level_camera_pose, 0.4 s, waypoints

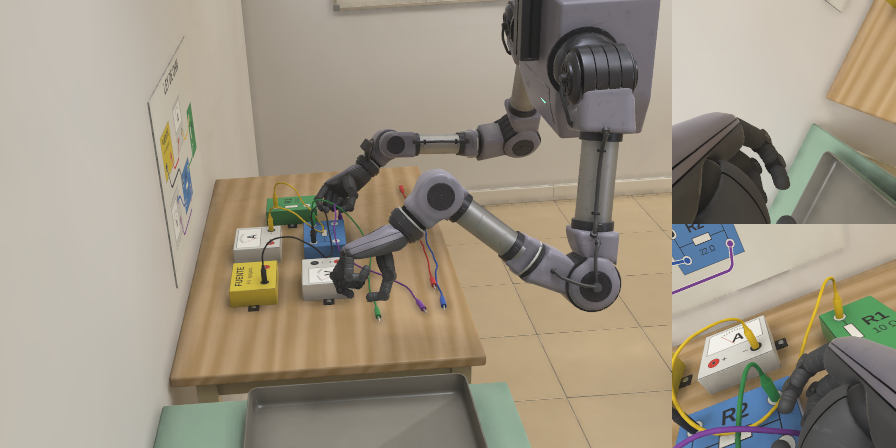R -54 854 1883, -21 64 -74, -89 19 41, 11, tips 15 28 108, 22 64 110, 5 44 74, -11 40 66, -27 38 59. L -3 713 1217, -19 90 -38, 97 12 -21, 10, tips 15 -29 108, 22 -64 109, 5 -44 74, -11 -40 66, -27 -38 59. Base. Camera 918, -2 42 91, 100 6 0
R486713721479564426411519541011t500500500i500500500m500500500r500500500l500500500 L499678554481590462597512479010t500500500i500500500m500500500r500500500l500500500 B500500500

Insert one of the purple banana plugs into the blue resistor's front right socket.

R491714733486591460414508550011i500499500 L499678554481590462597512479011t499501500i500499500r500500499
